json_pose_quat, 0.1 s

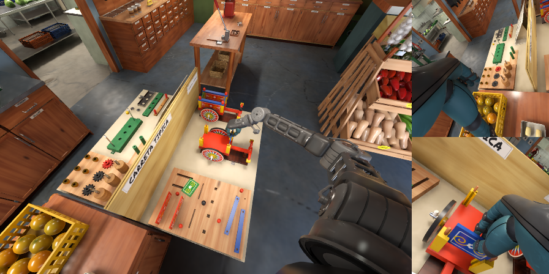R 457 -550 1073, 4 3 -100, 90 44 5, 1, tips 14 39 124, 23 55 125, 6 55 125, -10 43 56. L 420 401 1541, 0 0 -100, -88 47 0, 96, tips 15 12 123, 21 -106 124, 4 -106 125, -13 -107 122. Base. Head -48 55. Camera 209 -54 1804, 39 -43 -81, -74 -67 0
{"right": {"position": [0.457, -0.550, 1.073], "rotation": [0.009, 0.530, 0.847, 0.024], "gripper": 0.001, "thumb": [0.014, 0.039, 0.124], "index": [0.023, 0.055, 0.125], "middle": [0.006, 0.055, 0.125], "ring": [-0.010, 0.043, 0.056]}, "left": {"position": [0.420, 0.401, 1.541], "rotation": [0.001, 0.512, -0.859, 0.001], "gripper": 0.096, "thumb": [0.015, 0.012, 0.123], "index": [0.021, -0.106, 0.124], "middle": [0.004, -0.106, 0.125], "ring": [-0.013, -0.107, 0.122]}, "base": [0.000, 0.000, 0.000], "head": [-0.830, 0.952]}

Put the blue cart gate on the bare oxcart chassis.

{"right": {"position": [0.458, -0.550, 1.048], "rotation": [0.009, 0.531, 0.847, 0.024], "gripper": 0.000, "thumb": [0.014, 0.056, 0.118], "index": [0.021, 0.045, 0.121], "middle": [0.005, 0.046, 0.121]}}
